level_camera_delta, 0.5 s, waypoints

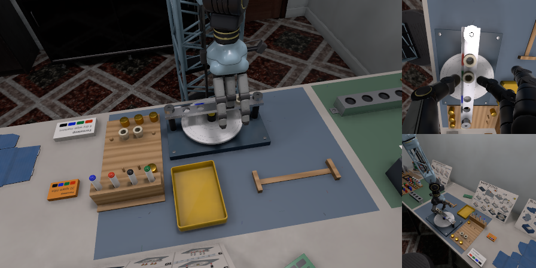R 43 502 555, 1 100 -4, 15 -4 -99, 35, tips 0 -31 175, 30 99 174, 0 28 177, -30 100 174. Base. Camera 620, -4 77 64, 100 6 0

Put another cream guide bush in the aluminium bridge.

R409468488500480500505t500498500i500524484m500503501r500523484 B500500500
